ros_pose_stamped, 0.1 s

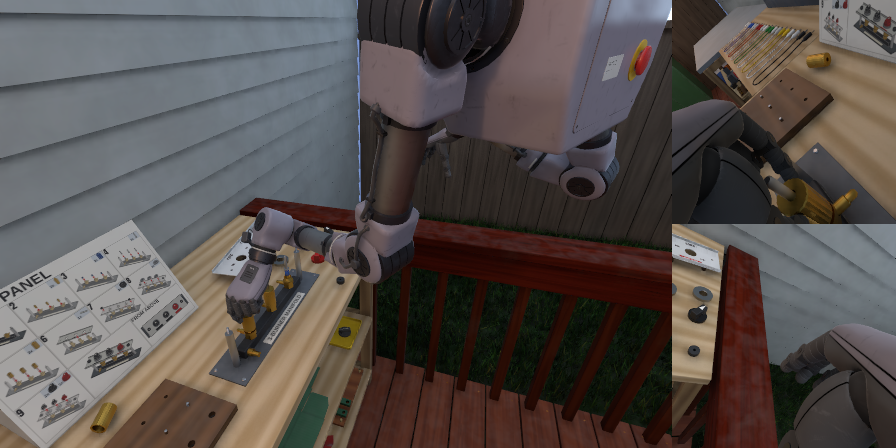R 399 -330 285, 0 0 -100, 100 0 0, 96, tips 15 -12 123, 26 105 124, 5 106 125, -16 106 122, -40 102 103. L 400 344 104, 0 4 -100, 34 -94 -4, 15, tips 15 -24 124, 22 -62 126, 5 -45 63, -12 -42 56, -28 -41 51. Base. Camera -222 548 686, 69 -54 -49, -63 -77 -4
right_pose: {position: {x: 0.3992, y: -0.3298, z: 0.2854}, orientation: {x: -0.706, y: -0.708, z: 0.002, w: 0.002}}
right_gripper: {position: 0.0960}
right_thumb: {thumb_x: 0.0150, thumb_y: -0.0121, thumb_z: 0.1231}
right_index: {index_x: 0.0259, index_y: 0.1054, index_z: 0.1244}
right_middle: {middle_x: 0.0050, middle_y: 0.1063, middle_z: 0.1253}
right_ring: {ring_x: -0.0161, ring_y: 0.1062, ring_z: 0.1217}
right_little: {little_x: -0.0397, little_y: 0.1020, little_z: 0.1032}
left_pose: {position: {x: 0.3997, y: 0.3438, z: 0.1037}, orientation: {x: -0.985, y: -0.172, z: -0.002, w: 0.022}}
left_gripper: {position: 0.0149}
left_thumb: {thumb_x: 0.0145, thumb_y: -0.0237, thumb_z: 0.1239}
left_index: {index_x: 0.0218, index_y: -0.0624, index_z: 0.1257}
left_middle: {middle_x: 0.0050, middle_y: -0.0447, middle_z: 0.0632}
left_ring: {ring_x: -0.0117, ring_y: -0.0421, ring_z: 0.0562}
left_little: {little_x: -0.0278, little_y: -0.0405, little_z: 0.0507}
base: {forward: 0.0000, left: 0.0000, turn_left: 0.000}

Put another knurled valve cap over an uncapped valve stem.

right_pose: {position: {x: 0.3994, y: -0.3300, z: 0.2857}, orientation: {x: -0.706, y: -0.708, z: 0.001, w: 0.002}}
right_thumb: {thumb_x: 0.0150, thumb_y: -0.0120, thumb_z: 0.1231}
left_pose: {position: {x: 0.4009, y: 0.3425, z: 0.1038}, orientation: {x: -0.985, y: -0.172, z: -0.002, w: 0.021}}
left_gripper: {position: 0.0000}
left_thumb: {thumb_x: 0.0168, thumb_y: -0.0358, thumb_z: 0.1213}
left_index: {index_x: 0.0208, index_y: -0.0506, index_z: 0.1219}
left_middle: {middle_x: 0.0050, middle_y: -0.0448, middle_z: 0.0631}
left_ring: {ring_x: -0.0115, ring_y: -0.0418, ring_z: 0.0569}
left_little: {little_x: -0.0276, little_y: -0.0406, little_z: 0.0507}
base: {forward: -0.0001, left: 0.0002, turn_left: 0.000}
